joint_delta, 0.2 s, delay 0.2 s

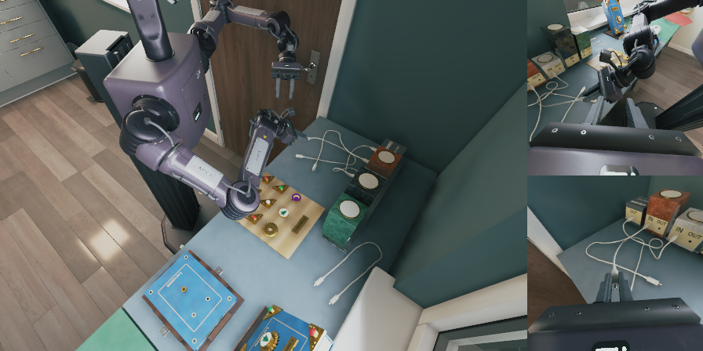R joints 59 16 -85 107 -28 -73 -78, 493 128 90, 76 29 -58, 35 -94 0, 11. L joints 51 93 -46 122 -52 45 -126, 395 208 227, 6 -82 -57, -100 -7 0, 40. Torso joints 675. Base. Camera 448 -638 835, -9 59 -80, 99 16 0

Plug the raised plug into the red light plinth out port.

R569655474564521744413489 L597219425301315409349500 B500500500
